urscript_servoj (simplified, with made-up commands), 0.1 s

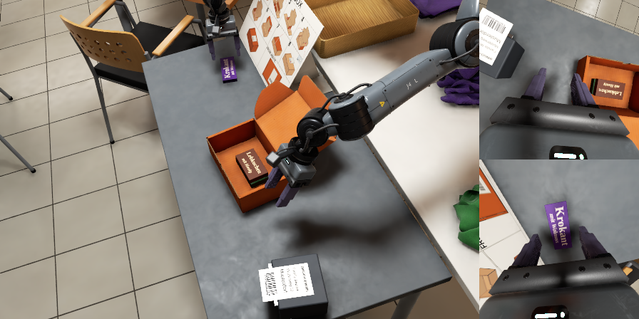R joints 33 98 -94 116 -23 -12 -119, 196 -491 79, 11 8 -99, 58 -81 0, 75. L joints 54 -2 -52 44 -44 -39 -126, 669 -60 145, 40 -30 -87, -60 -80 0, 50. Torso joints 509. Base. Camera 1182 242 1052, -49 -38 -79, -48 87 -11
right: servoj([0.5762, 1.7094, -1.6402, 2.0161, -0.4012, -0.2049, -2.0760])
right: rq_move(52)
left: servoj([0.9411, -0.0289, -0.9107, 0.7676, -0.7652, -0.6864, -2.1962])
left: rq_move(120)
set_torso([0.509])
set_base([0.000, 0.000, 0.0000])

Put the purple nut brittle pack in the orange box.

right: servoj([0.5353, 1.6024, -1.6724, 1.9058, -0.3271, -0.2068, -2.0925])
set_base([0.000, 0.000, 0.0004])
